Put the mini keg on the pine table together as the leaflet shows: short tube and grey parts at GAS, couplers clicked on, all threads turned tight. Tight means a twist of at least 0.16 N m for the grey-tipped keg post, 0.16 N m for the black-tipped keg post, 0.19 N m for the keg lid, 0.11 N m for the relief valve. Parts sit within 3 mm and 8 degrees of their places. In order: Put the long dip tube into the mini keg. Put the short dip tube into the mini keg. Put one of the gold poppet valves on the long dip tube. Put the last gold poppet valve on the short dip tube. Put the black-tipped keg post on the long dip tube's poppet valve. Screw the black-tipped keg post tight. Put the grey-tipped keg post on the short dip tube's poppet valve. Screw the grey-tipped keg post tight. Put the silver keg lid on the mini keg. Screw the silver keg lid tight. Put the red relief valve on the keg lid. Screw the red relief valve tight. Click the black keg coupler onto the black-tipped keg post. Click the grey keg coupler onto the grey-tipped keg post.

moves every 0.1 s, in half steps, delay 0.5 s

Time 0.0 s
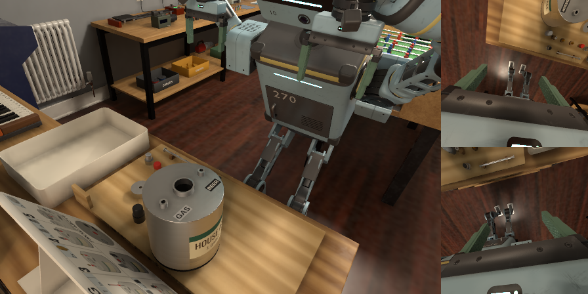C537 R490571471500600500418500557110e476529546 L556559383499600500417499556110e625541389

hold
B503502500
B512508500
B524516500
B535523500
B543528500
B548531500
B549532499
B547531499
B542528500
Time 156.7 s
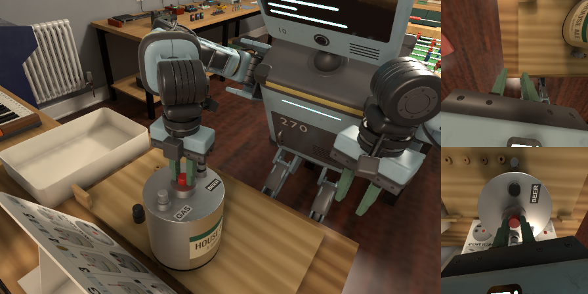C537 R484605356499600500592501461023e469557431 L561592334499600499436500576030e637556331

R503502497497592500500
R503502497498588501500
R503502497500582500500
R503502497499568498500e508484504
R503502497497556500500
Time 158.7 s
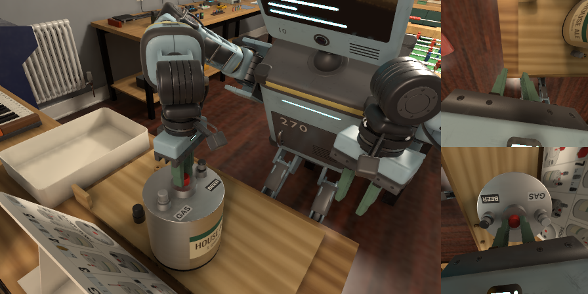C537 R484605357500600501454501411023e473549432 L561592334500600499436500576030e637556331

R502502496498510501500
R502502496497508500500
R502502496497508500500
hold
R502502496497504500500
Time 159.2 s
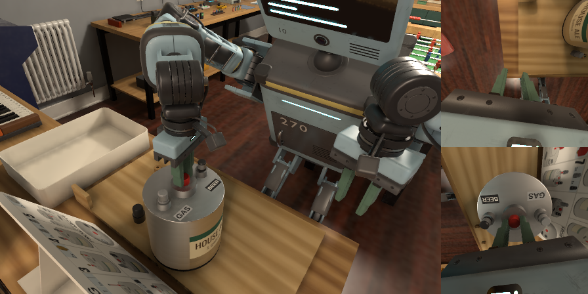C537 R484605357500600501452501412023e473549432 L561592334499600499436500576030e637556331

hold
hold
hold
R500500500500500500500
hold
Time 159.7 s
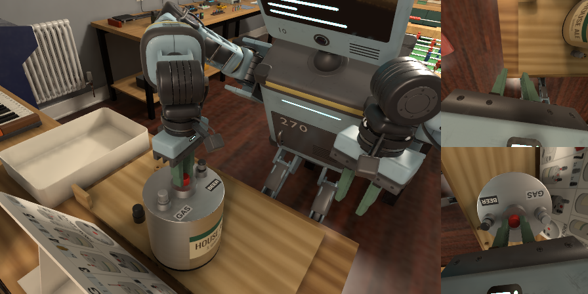C537 R484605357500600501448501415023e473548432 L561592334499600499436500576030e637556331

hold
hold
R502500499500500500514
hold
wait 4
R496482501497502500500
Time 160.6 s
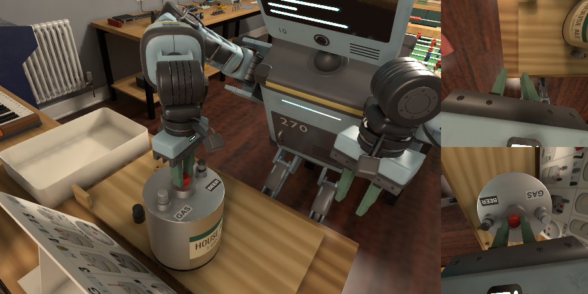C537 R484605357500600501448501415037e473548432 L561592334499600499436500576030e637556331

R485466504497502500509
R453476519499498498500
R423500533499496498500
R404518542497494497500
R403528543497494497500
R416550537497494497500
R431574530497494497500
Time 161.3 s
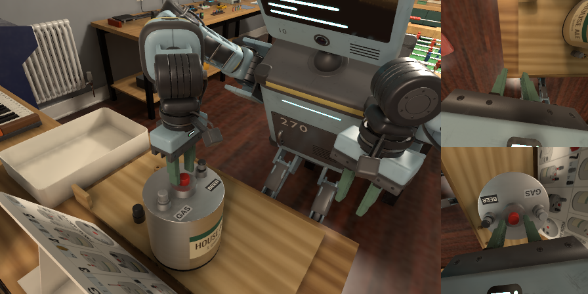C537 R482600357500600500447500415046e472547435 L561592334499600499436500576030e637556331

R449594520497492497500
R463604515497492497500e473544515
R478602508500492497500e483540504
R488592505500494497500
R494568502499496498500
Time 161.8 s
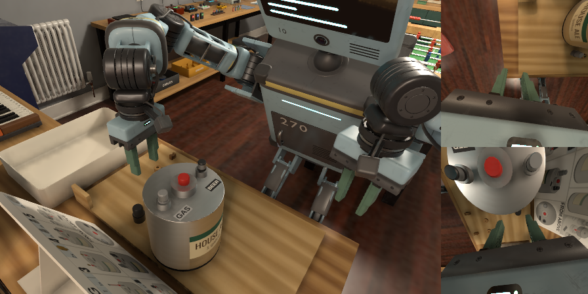C537 R459609368503600498452499412046e459556447 L561592334499600499436500576030e637556331

R496544501
R500520500
R500506500
hold
hold
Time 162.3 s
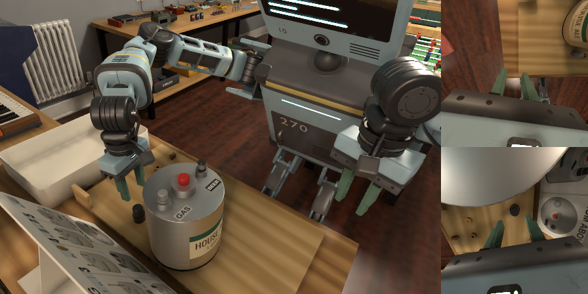C537 R451635371506600497457500410046e454567449 L561592334499600499436500576030e637556331

R500500500
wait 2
R502516499
R503532497500498500500
R504542499
R503540497
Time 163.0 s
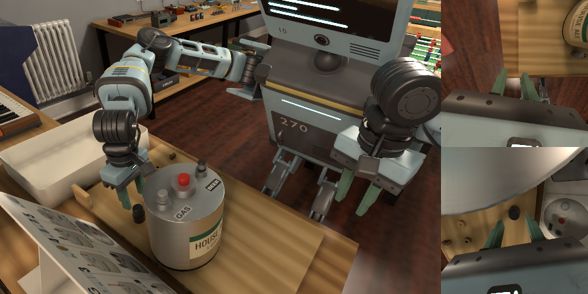C537 R451639371506600497458500409046e454568448 L561592334499600499436500576030e637556331

R503534497
R502528499
R502516499
hold
R500500500
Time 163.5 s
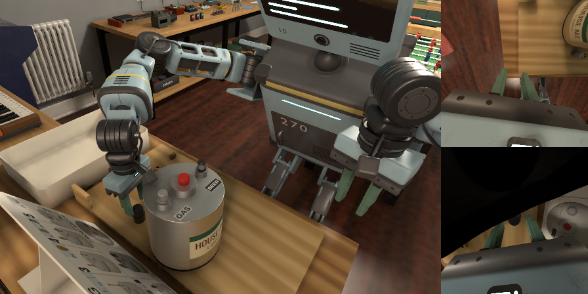C537 R452646371506600497459500409046e454572447 L561592334499600499436500576030e637556331

R500500500502500499460
R500500500502500499460
R500500500500500500462
hold
hold
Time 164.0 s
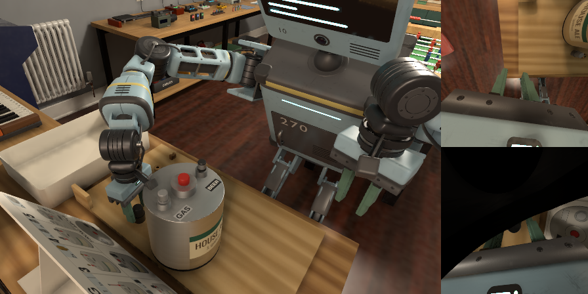C537 R452650371506600497459500409046e453573446 L561592334499600499436500576030e637556331

hold
R500478503500490500500
R500454506500476500500
R498430510500450500500
R497418515500426500500e503468513
R494408518500412500500
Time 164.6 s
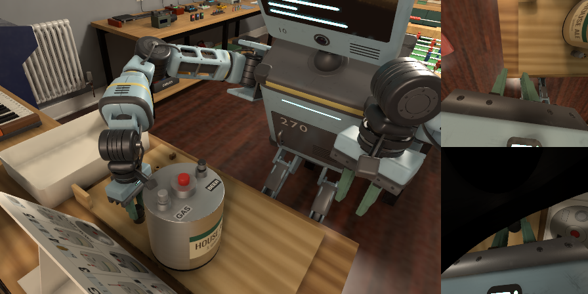C537 R452650371506600497459500409025e454573446 L561592334499600499436500576030e637556331

R496406517500410500500
R496406519500408500500
R496408519501408502500
R500414516501408502500
R505420512501408502500e513470497
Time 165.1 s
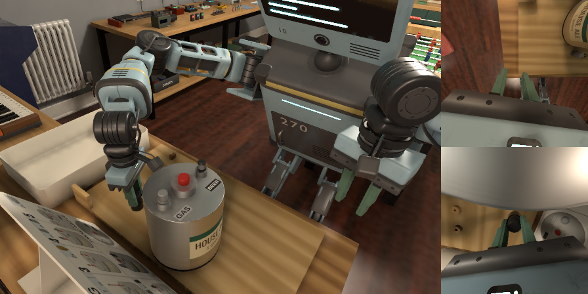C537 R451634373507600500500500400025e454567450 L561592334499600499436500576030e637556331

R511430509502408499500e514470498
R518436506502408499500
R527442501500408500500
R536450499501408502500
R549460496501410502500
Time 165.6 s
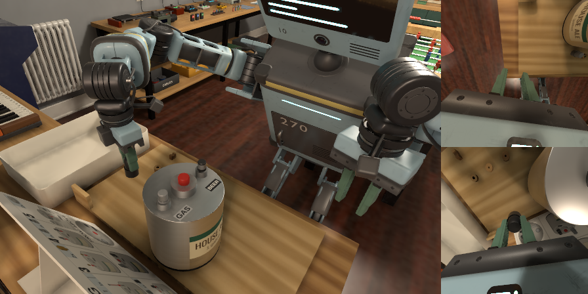C537 R451610378504600505576500434025e456560451 L561592334499600499436500576030e637556331

R559470489500408500500
R570482483500408500500e514488483
R580494480502410499500e516490476
R587500476502410499500e517496470
R589506475502410499500e517502465
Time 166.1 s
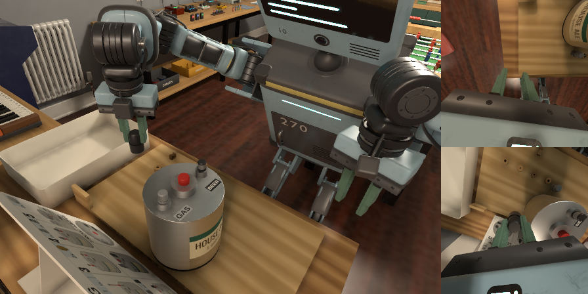C537 R458594378499600507599500514025e459555449 L561592334499600499436500576030e637556331

R583506477500414500500e517502467
R570506480500422500500e515502471
R551510486500446500500
R532512491502472499500
R515508496
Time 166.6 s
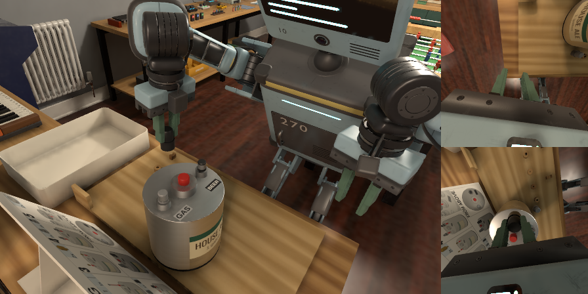C537 R479591373494600504555500584025e463553442 L561592334499600499436500576030e637556331

hold
hold
hold
hold
hold
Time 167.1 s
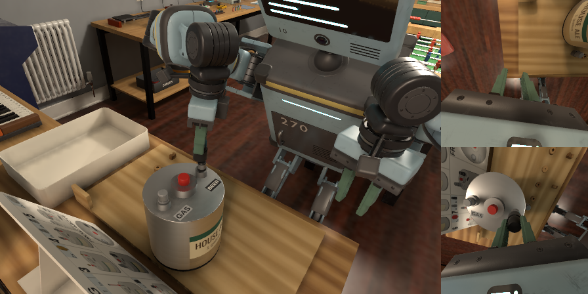C537 R493593369493600501507500600025e466554437 L561592334500600499436500576030e637556331

hold
R498508501
R498514501500506500500
R500516500500544500500
R500512500497586500500
R500510500498606501500e508486501
R500510500500604500500e508486501
R500516500500566500500e504494499
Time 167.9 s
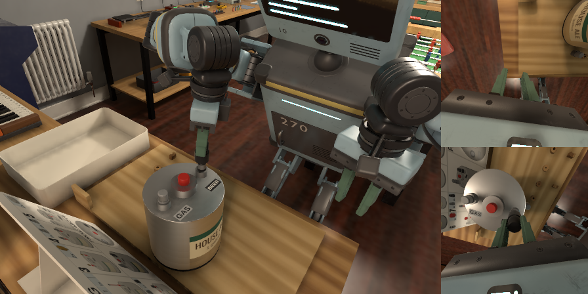C537 R493595369493600501509499600025e466554437 L561592334499600499436500576030e637556331

R500522500498532501500
R500518500498548501500
R500514500499586498500
R499514498499606498500e502490506
R497514497500610500500e505486506
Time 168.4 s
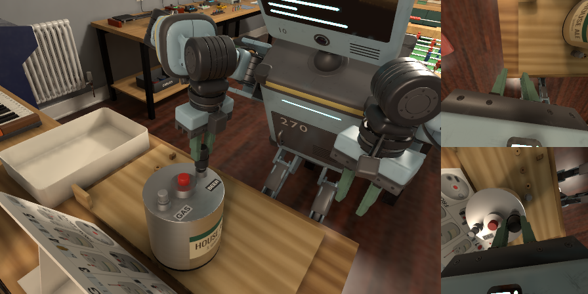C537 R493598369496600506577500564025e467552437 L561592334499600499436500576030e637556331

R499510498500608500500e505484509
R497506500498604501500
R497506500498572501500
hold
R497504500501508502500
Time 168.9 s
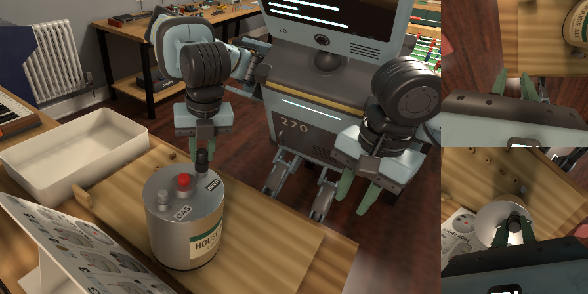C537 R493601369501600507600500496025e468550438 L561592334499600499436500576030e637556331

hold
hold
R496500501
R496496501
hold
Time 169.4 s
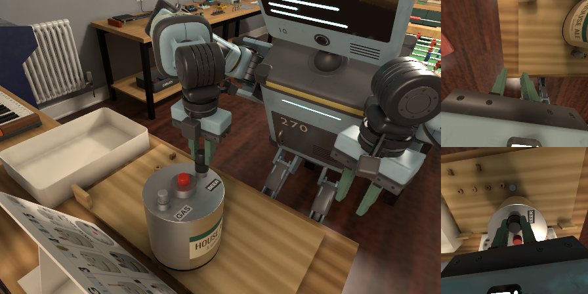C537 R494601369504600505586499449025e468548439 L561592334499600499436500576030e637556331

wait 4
R500500500500500500500
hold
hold
hold
R498500501500500500517
hold
R500500500
hold
hold
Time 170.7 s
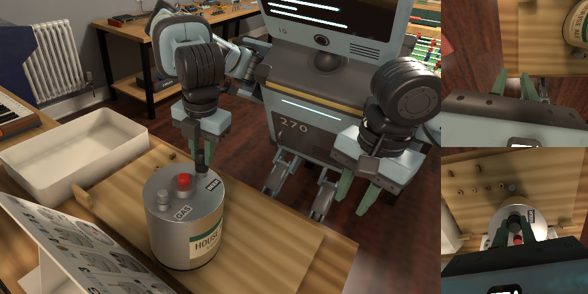C537 R494601369504600505586499448025e468548439 L561592334499600499436500576030e637556331

hold
R498476501501500502500
R500454503501496502500
R509456516502474499500
R520478533504450499497
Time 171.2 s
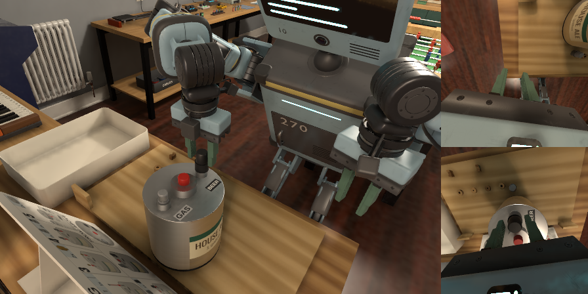C537 R494601369504600505585499448042e468548440 L561592334499600499436500576030e637556331

R527496548506428500500
R533508558506412500500e486504520
R533522558507406499500e483510517
R528536552507404502500e484518509
R520554536507406502500e483528499
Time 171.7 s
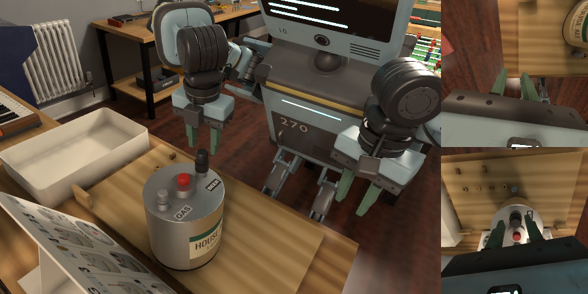C537 R495593372503600508594500465041e469546441 L561592334499600499436500576030e637556331

R512566524507406502500e482536491
R506560513505404503500e484536490
R501552504505404503500e487532490
R499546498504406505500e488530492
R497550497504404505500e486532496
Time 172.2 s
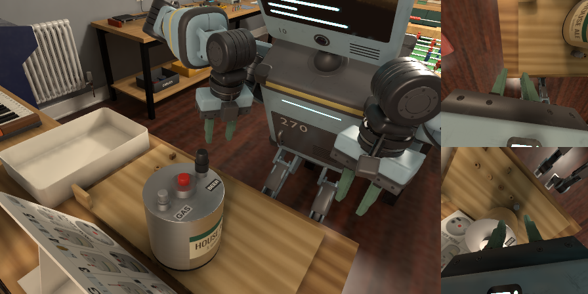C537 R503601386493599511588501548039e464550444 L561592334499600499436500576030e637557331

R497554497501404504500e483538501
R498558494501404504500e481538505
R498560491500404506500e482538507
R497564490500404506500
R498560488498412504500
